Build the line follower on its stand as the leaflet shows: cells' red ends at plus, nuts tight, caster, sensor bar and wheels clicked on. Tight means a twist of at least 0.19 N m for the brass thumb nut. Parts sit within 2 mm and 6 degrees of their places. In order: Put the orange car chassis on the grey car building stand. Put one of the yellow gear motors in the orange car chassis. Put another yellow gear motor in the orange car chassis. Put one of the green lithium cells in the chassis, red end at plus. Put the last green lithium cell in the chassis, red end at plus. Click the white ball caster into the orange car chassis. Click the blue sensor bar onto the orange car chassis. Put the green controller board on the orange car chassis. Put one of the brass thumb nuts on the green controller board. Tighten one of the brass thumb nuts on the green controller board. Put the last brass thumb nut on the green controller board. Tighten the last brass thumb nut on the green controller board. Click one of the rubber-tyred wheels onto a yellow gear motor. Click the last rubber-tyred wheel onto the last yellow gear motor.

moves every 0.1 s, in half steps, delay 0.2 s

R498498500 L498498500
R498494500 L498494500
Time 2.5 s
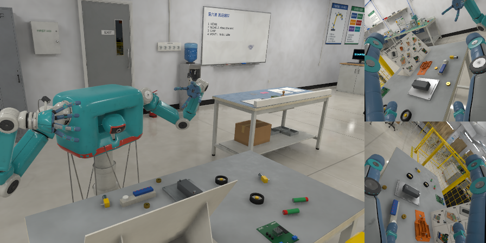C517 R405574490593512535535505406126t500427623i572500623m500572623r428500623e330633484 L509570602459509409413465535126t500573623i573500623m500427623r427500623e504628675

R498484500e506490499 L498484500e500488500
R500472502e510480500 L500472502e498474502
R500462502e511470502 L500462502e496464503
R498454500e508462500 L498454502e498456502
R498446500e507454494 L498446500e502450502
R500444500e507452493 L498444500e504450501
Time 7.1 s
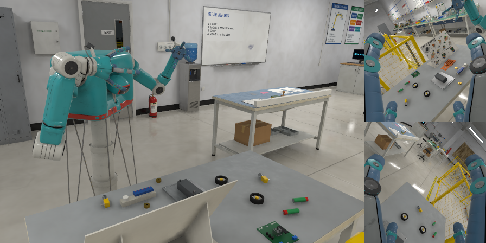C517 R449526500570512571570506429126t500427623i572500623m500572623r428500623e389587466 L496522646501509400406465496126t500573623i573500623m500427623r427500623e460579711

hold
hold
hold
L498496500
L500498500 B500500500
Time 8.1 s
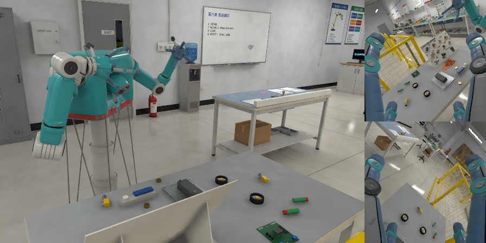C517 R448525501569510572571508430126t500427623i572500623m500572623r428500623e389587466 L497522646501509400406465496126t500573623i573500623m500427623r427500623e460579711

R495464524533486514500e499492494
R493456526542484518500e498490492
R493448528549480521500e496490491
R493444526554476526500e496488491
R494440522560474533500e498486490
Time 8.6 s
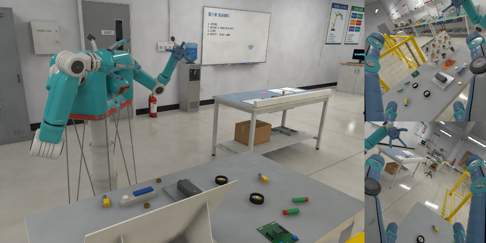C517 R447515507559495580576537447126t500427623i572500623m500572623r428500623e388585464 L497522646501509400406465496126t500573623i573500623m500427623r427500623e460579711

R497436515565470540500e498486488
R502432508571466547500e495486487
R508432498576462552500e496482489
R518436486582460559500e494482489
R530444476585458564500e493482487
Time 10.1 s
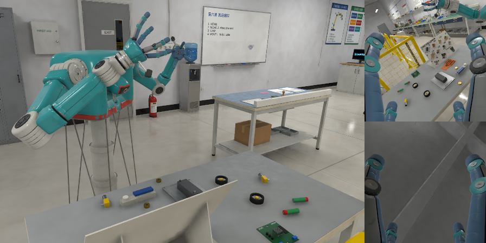C517 R487504483588454510463445574126t500427623i572500623m500572623r428500623e384567453 L497522646501509400406465496126t500573623i573500623m500427623r427500623e460579711

R534646456591514567500e494474489
R512650461585522564500e494472491
R493648465576530560500e494474491
R476638470567536556500e496476493
R460628476558538551500e494478493
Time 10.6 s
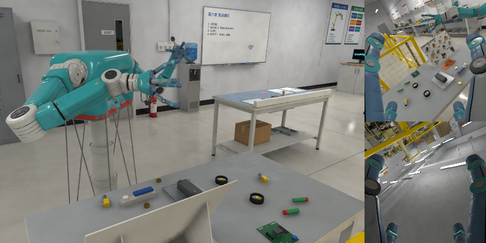C517 R496542472598511484513402512126t500427623i572500623m500572623r428500623e382561451 L497522646501509400406465496126t500573623i573500623m500427623r427500623e460579711

R451614479549540547500e496478493
R443600481540540545500e499480494
R442582485530538539500e501480496
R444568487523534534500e499486496
R449552490518530529500e502492498
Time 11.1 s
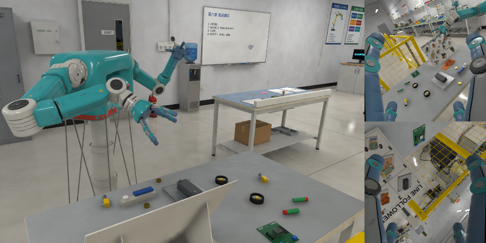C517 R482577465570564468547425454126t500427623i572500623m500572623r428500623e381556449 L497522646501509400406465496126t500573623i573500623m500427623r427500623e460579711

R456538493513526524500e499492496
R464526495510520516500e500492498
R477516497506512511500e498496498
R487506499503506505500
hold
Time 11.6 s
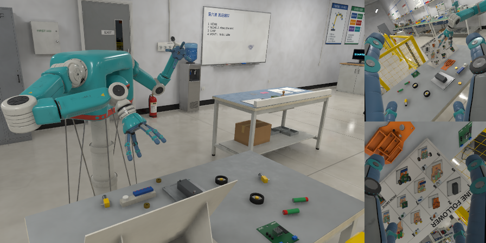C517 R471589463549580464548441435126t500427623i572500623m500572623r428500623e381554449 L497522646501509400407465496126t500573623i573500623m500427623r427500623e460579711

hold
hold
hold
R498496500
R498494500
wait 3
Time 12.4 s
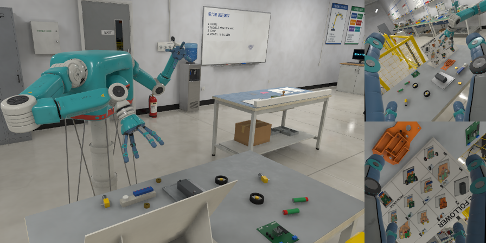C517 R470589463548580464548442434126t500427623i572500623m500572623r428500623e381554449 L497522646501509400406465496126t500573623i573500623m500427623r427500623e460579711

R502508498503500504500
R505526495506500509500
R513550491511500516500
R521570485517500523500
R525590483522500528500
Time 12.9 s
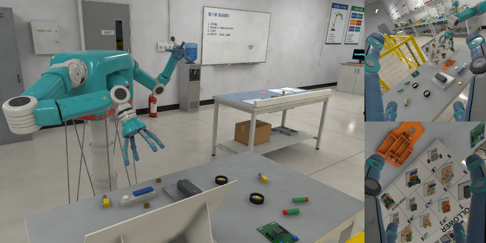C517 R471595462543585468552448432126t500427623i572500623m500572623r428500623e383557450 L496522646501509400406465496126t500573623i573500623m500427623r427500623e460579711

R527604480525498532500
R529608480525498534500
R529606480523500532500
R527596480520500529500
R521582483519500525500
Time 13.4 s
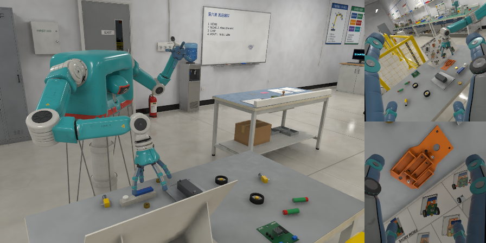C517 R478623457515598489563481424126t500427623i572500623m500572623r428500623e398569455 L497522646501509400406465496126t500573623i573500623m500427623r427500623e460579711

R514558487514500518500
R509536492509500513500
R503516495
hold
hold
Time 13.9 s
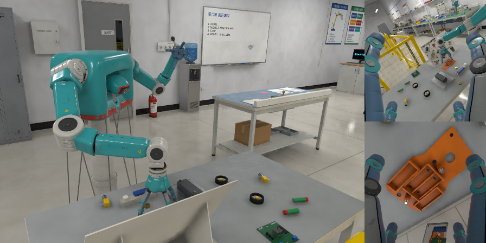C517 R482638454500600500564501423126t500427623i572500623m500572623r428500623e411574461 L497522646501509400407465496126t500573623i573500623m500427623r427500623e460579711

hold
hold
hold
Ri502500499r498500499
Ri508500496r492500496
